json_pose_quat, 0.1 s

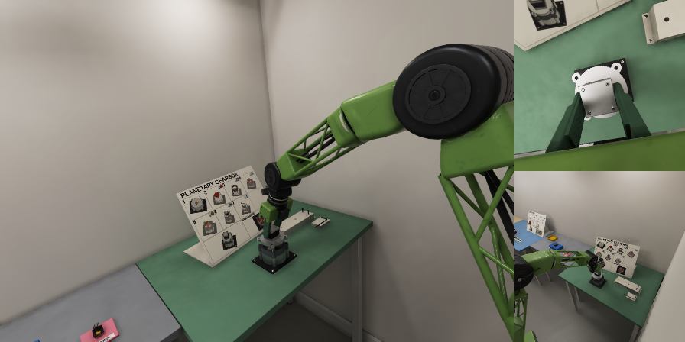R 818 135 106, 31 11 -94, 30 -95 -1, 41. Camera 112 462 548, 89 -38 -26, -42 -90 -11
{"arm": {"position": [0.818, 0.135, 0.106], "rotation": [0.031, -0.975, -0.147, -0.165], "gripper": 0.041}}

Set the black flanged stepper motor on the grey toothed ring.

{"arm": {"position": [0.818, 0.135, 0.103], "gripper": 0.032}}
